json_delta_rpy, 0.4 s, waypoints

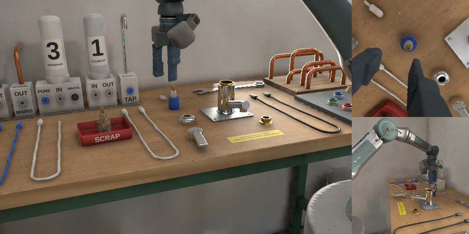R 602 311 111, 1 2 -100, -79 -61 -2, 44. Camera -399 479 360, 92 -16 -35, -19 -98 -3

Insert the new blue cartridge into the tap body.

{"arm": {"position": {"x": 10.4, "y": -14.5, "z": 1.8}, "rotation": {"roll": -3.3, "pitch": 3.4, "yaw": -0.2}}}
